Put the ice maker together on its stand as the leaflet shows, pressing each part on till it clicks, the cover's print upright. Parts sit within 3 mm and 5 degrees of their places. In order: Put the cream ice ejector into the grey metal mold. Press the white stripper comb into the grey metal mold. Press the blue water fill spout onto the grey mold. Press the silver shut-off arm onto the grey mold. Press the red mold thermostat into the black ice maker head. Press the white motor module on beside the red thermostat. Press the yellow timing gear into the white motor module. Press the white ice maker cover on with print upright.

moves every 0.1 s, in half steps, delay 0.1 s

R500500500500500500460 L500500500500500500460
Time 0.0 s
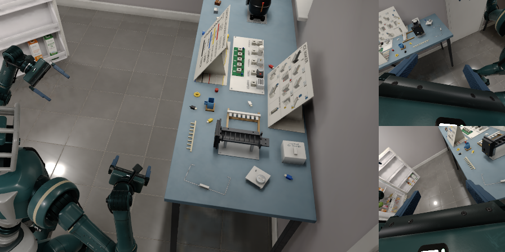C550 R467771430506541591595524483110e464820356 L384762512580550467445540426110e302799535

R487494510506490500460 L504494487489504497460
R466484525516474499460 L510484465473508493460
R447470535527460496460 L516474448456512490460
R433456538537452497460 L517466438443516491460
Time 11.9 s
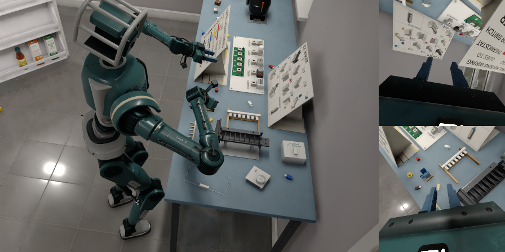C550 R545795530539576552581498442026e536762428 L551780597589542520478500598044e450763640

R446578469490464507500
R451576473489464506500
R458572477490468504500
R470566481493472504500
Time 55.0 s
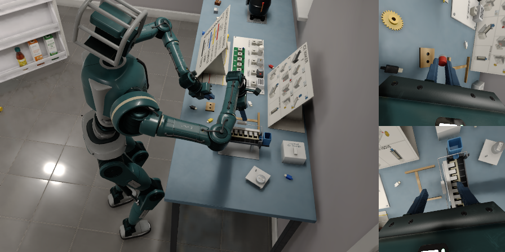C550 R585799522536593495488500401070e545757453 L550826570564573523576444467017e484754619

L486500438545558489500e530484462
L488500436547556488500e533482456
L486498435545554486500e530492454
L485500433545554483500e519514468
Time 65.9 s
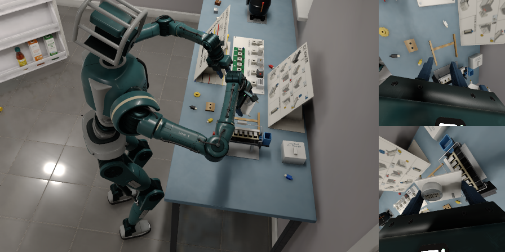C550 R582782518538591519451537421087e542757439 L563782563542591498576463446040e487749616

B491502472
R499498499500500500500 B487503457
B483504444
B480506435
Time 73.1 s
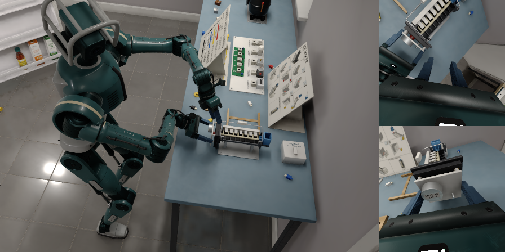C550 R549824512592536489488500401087e488775449 L548782495536591477539463416040e508749578

R500500500
hold
hold
R500502500500500497519 L497508520496488501500
L493518541493476504500
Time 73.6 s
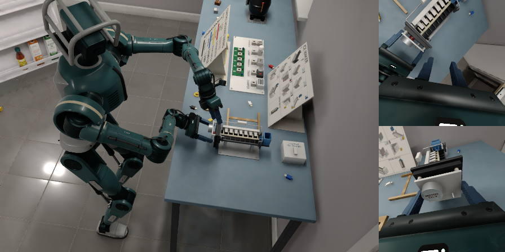C550 R549824511593536488488500401090e488775449 L548783496536590477542463417040e508749579

L491526562489464508500
R493500501500500500500 L488528573486458508500
R472500503 L488532585484452510500
R448500504501500501500 L485534593484448510500
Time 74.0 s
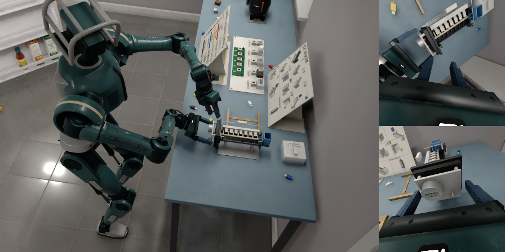C550 R547824512593536488487500401106e488775449 L546789511537590479566459437040e504755593

R428500501514504506500 L484536597483444511500
R415500494527510513500 L484534600482444513500
R412496477537514517500e486518455 L484534603480442511500
R418494460541514519500 L482536605480440511500
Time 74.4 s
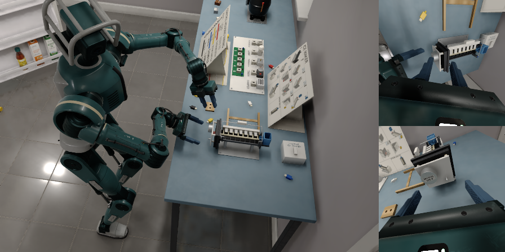C550 R530824510589545490481515403106e486779443 L542796532538591483588459475040e495760610

R437490439542514520500 L482536605482440513500
R457488422544516522500 L484536603482442513500e433500574
R485486414547516522500 L481538603482442513500
R508488414544516522500 L481538603482442513500
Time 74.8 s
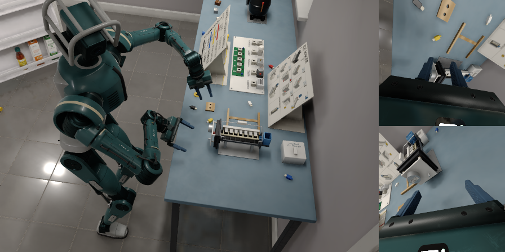C550 R521821496580559498467541415106e478779422 L539803553536592486592467520040e481761626

R523492424538514519500 L484538603482440513500
R529494435535512516500 L484540603482440510500
R527496448530510513500 L482542602482442510500
R523498455524508513500 L481542597483444511500
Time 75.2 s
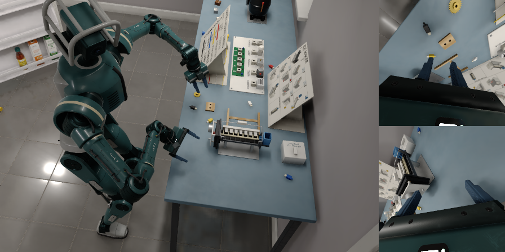C550 R526820481573568507454556431106e468775404 L535812575534593489577479561040e466759637

R514502461518506510500 L484544592483446511500
R507502468516506507500 L487544583484450510500
R502502482510504504500 L488544568486456508500
L491544554487462507500
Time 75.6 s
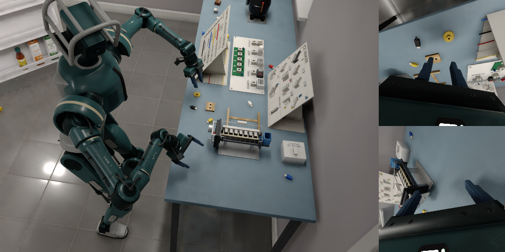C550 R528820475569571512448561440106e463773399 L533820591531594490553491584040e457755641

L493544535489470506500
L494538523493476504500
L497524511497486503500
hold
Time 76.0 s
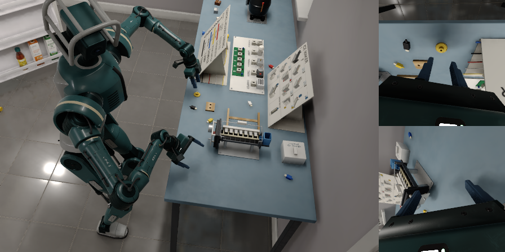C550 R528820475569571512448561440106e463772398 L531828597530595490535499594040e454755642

hold
L500500500500500500500
L501504499
L506524492
L511544486497500500500
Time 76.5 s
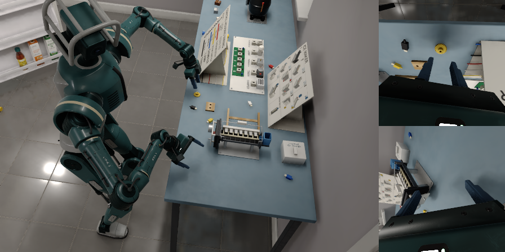C550 R528820475569571512448561440106e463772398 L532830597530595490534499594040e455756642

L510554487
L507552493500500500500
L503540497
L500528500
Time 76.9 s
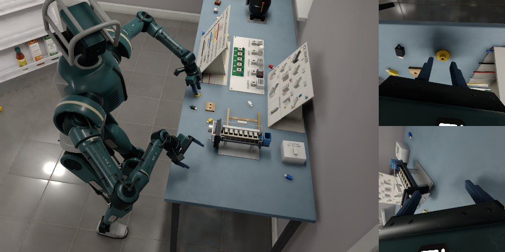C550 R528820475569571512448561440106e463773398 L533841595529595489534500594040e458761639

L499516501
L500506500
hold
hold
L500498500500500500460
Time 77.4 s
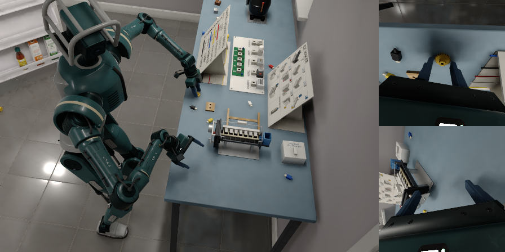C550 R528820475569571512448561440106e463773398 L533843595529595489534500594040e458762639

hold
L500500500
hold
hold
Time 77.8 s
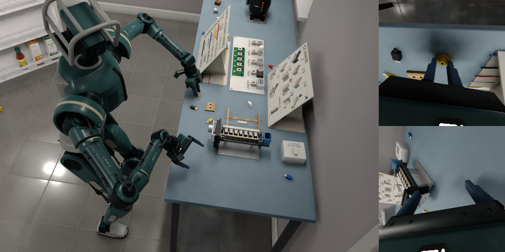C550 R528820475569571512448561440106e463773398 L533843595529595489534500594021e458762639

hold
L500496500
L500474500503502500500
L501448499509508497500
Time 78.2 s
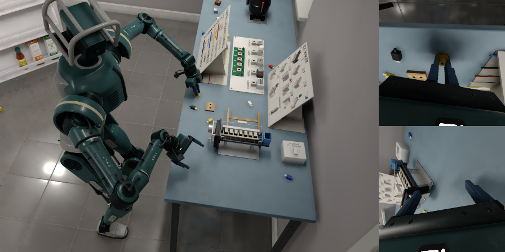C550 R528820475569571512448561440106e463773398 L533843595529595489534500594014e458762639

L497436489524524493500
L493442473540540492500e516490496
L490458453548548492500
L492472435551552489500
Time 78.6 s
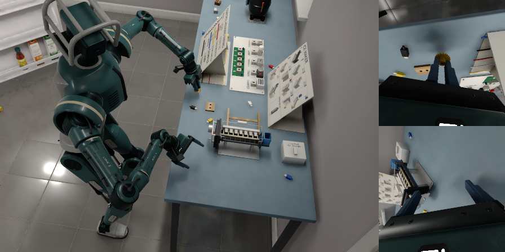C550 R528820475569571512448561440106e463772398 L532831593532595499548484586014e459759640

L491484425552552488500
L491490422552552488500
L492492421551552489500
L493494419551552489500
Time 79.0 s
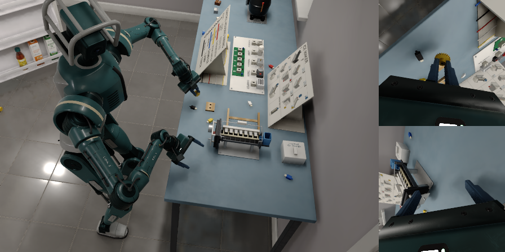C550 R528820475569571512448561440106e463772398 L530827576546586521574450545014e473768630

L496496419552552488500e564536434
L498496418552552488500e564530428
L496496417552552488500e558526425
L498498415551552489500e553522423
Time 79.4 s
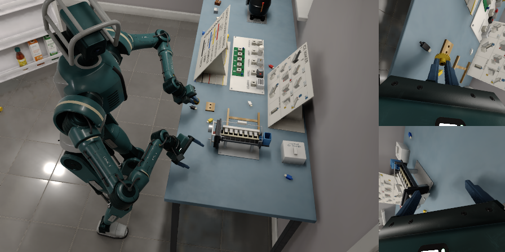C550 R528820475569571512448561440106e463772398 L529825559564571530576435493014e486775615

L499498414551554489500e550514423
L499498414552554488500e546508421
L499498411552552488500e543502421
L501500412551552489500e539494420
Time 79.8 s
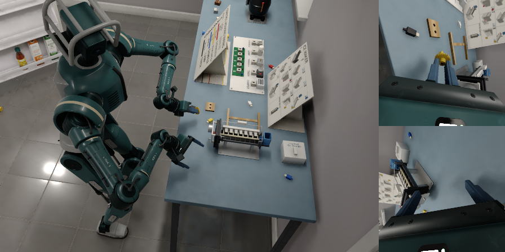C550 R528820475569571512448561440106e463772398 L529825541581554525557442442014e495777598

L502502411551552489500
L503502410551552489500
L505502414548550489500
L506504421544546490500
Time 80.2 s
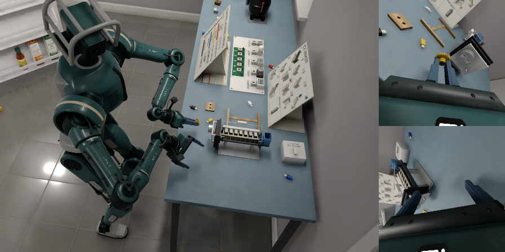C550 R528820475569571512448561440106e463772398 L529825523591539510524466409014e502775582

L509508432538540490500
L512510441533536493500
L516510456527530496500
L517510472521522496500
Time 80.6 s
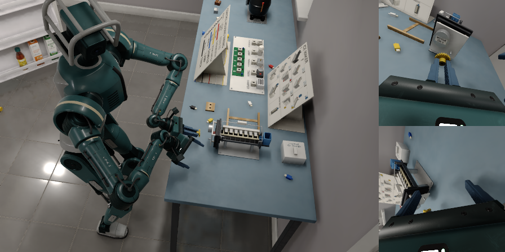C550 R528820475569571512448561440106e463772398 L531826510594533495498489401014e504772575

L513506487511512497500
hold
hold
L500500500500500500500
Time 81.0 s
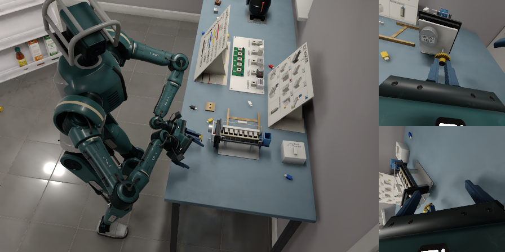C550 R528820475569571512448561440106e463772398 L533828506594532488487499401014e505770573

L501500499
L510500499
L518500499501500501500e504488499
L523500500
L518502499
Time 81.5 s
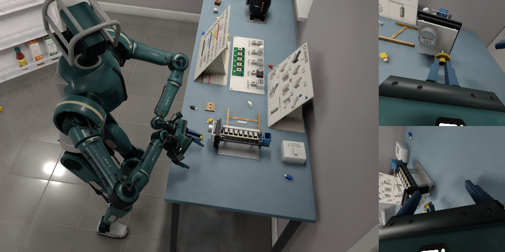C550 R528820475569571512448561440106e463772398 L535828506594532488487500401014e505769572

L516502499
L517500497
L517500497
L516500499
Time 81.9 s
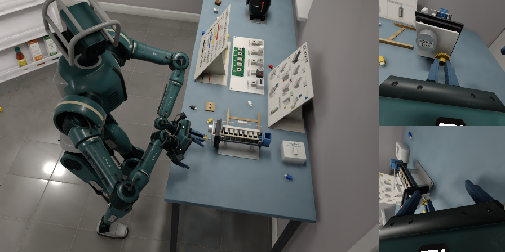C550 R528820475569571512448561440106e463772398 L539828506594532488487500401014e505768572

L514500500
L513498499
L511500497
L510500499
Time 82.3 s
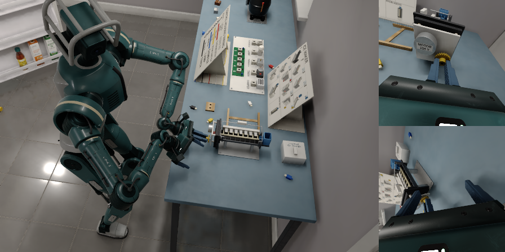C550 R528820475569571512448561440106e463772398 L542828506594533488487500401014e506767572

L507500499
L507498499
L510498499
L510498499
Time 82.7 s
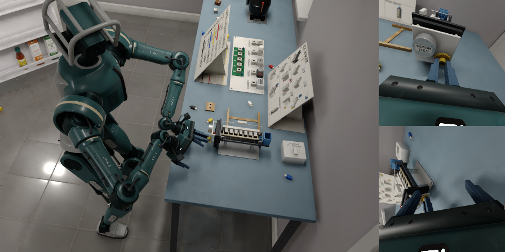C550 R528820475569571512448561440106e463772398 L543828505594533488487500401014e506767573

hold
hold
L507498499501500499526
L501498499
L499500499
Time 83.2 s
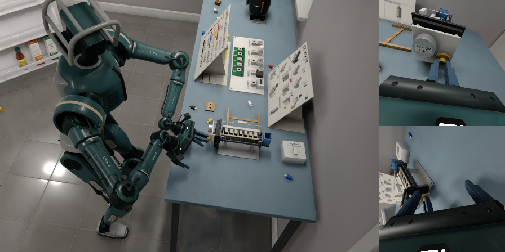C550 R528820475569571512448561440106e463772398 L543828505594533488487500401017e506767573

L490502501
L470498504
L450494507500502503500
L445490504504516513500e506474520
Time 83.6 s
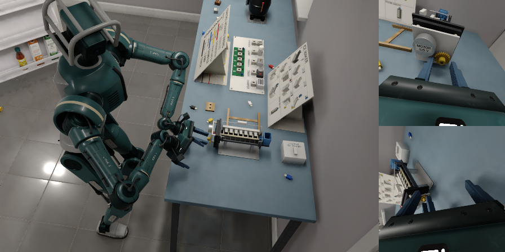C550 R528820475569571512448561440106e463772398 L540828506594533488487500401040e505768573

L449486500510530527500
L453478498514536534500
L453474498515538535500
L456474498513536533500
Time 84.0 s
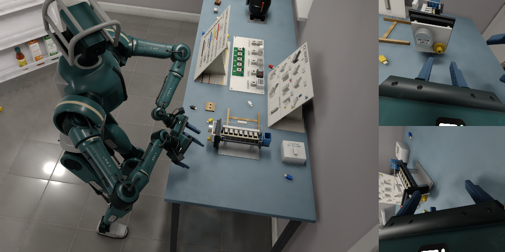C550 R528820475569571512448561440106e463772398 L530825506584548475470503405040e507758580

L459478498510532530500
L462486498508528526500
L467494498508524523500
L480500500506514514500
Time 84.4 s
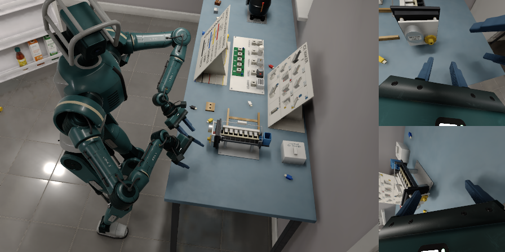C550 R528820475569571512448561440106e463772398 L520820506562568461446501416040e506743589

hold
hold
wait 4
L501500501
hold
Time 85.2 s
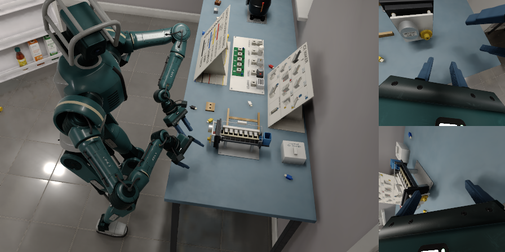C550 R528820475569571512448561440106e463772398 L519820506558571459442500418040e506742590

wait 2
B500500499
B500502494
B500504487
B500506480
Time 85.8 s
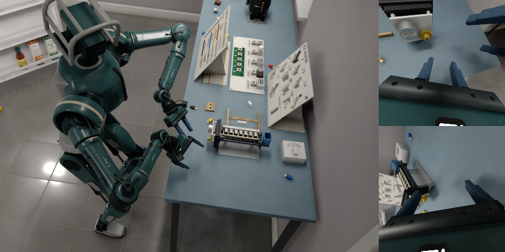C550 R528820474569571512448561441106e462772398 L519820505557571459441500419040e506742590

B499508473
B499510466
B499511459
B499513453
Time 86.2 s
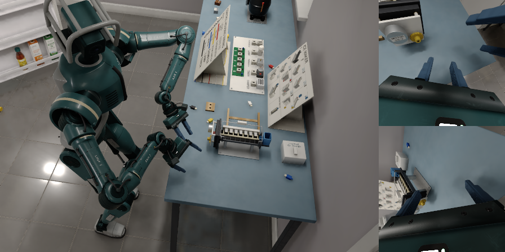C550 R524820468570571506443561445106e453772398 L518820500554571454435500424040e512742585

B499515448
B499517443
L500500500 B499518437
B499519432
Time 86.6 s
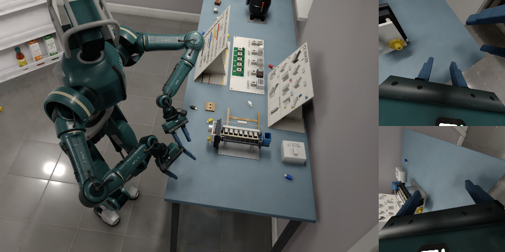C550 R516820457570571495435561455106e436772399 L515820490546571446424500435040e522742576

B500521427
B500522424
B499523420
B499523418
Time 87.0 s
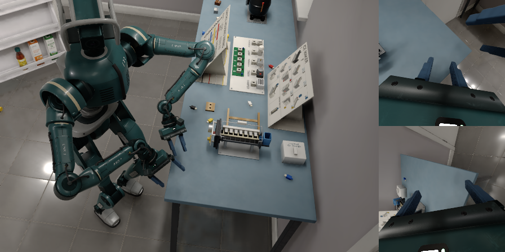C550 R501820443567571478426561472106e407772407 L508820475531571437410500456040e536742555

B499524415
B499525414
B499525413
B500525413
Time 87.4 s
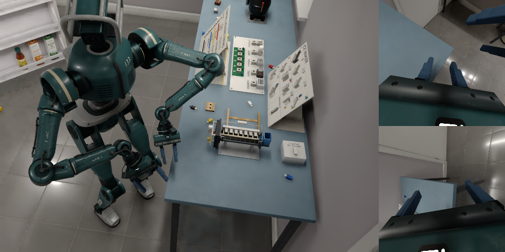C550 R482820434559571462421561491106e382772422 L497820463515571431402500479040e544742533

B500525412
B499525412
B499524414
B499524416
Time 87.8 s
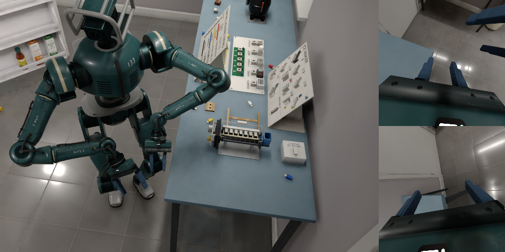C550 R461820429548571448422561511106e362772443 L483820453497571430400500505040e546742509

B499524418
B499523421
B500522424
B500520428
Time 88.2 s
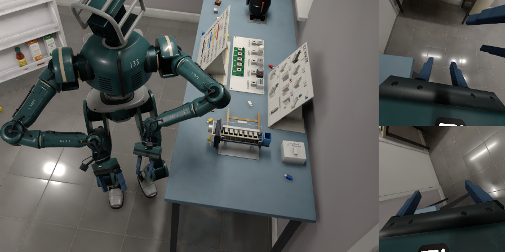C550 R444820429536571439426561527106e351772460 L470820448482571432403500525040e544742492

B499519433
B499518437
B499516442
B499515448
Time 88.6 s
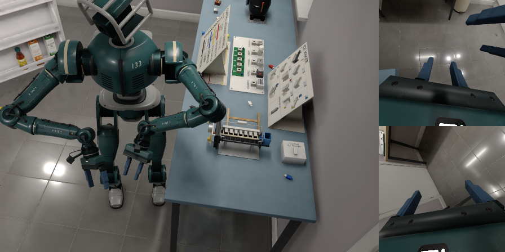C550 R427820432522571433433561542106e341772486 L456820446468571437411500545040e537742471

B499513454
B499511460
B499509467
B499508474
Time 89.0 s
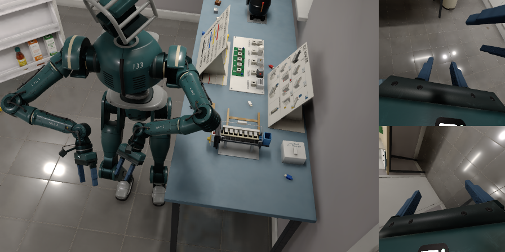C550 R417820436514571431439561550106e339772500 L448820446461571441417500556040e531742461

B500506481
B500504488
B500501494
hold
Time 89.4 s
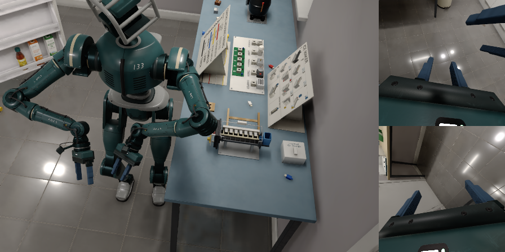C550 R414820438511571431441561553106e339772504 L445820446459571443419500559040e529742458

hold
hold
L525500503497488500500
L554498506496476501500
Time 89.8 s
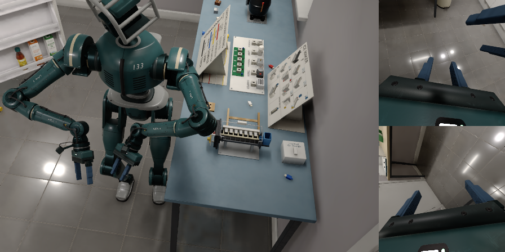C550 R414820438511571431441561553106e338772504 L447820446460570441417501556040e530742458

L581500508493464501500
L598500505491454503500
L612502505491446506500e561554527
L622504504491442506500e568556534
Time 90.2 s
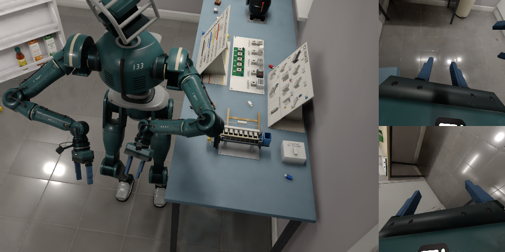C550 R414820438511571431441561553106e338772504 L463820447476567430406501533040e536746460

L630504504491442506500e568542540
L629502502491442508500e563524541
L627504504491442511500e563514544
L626504505491440511500e570520554
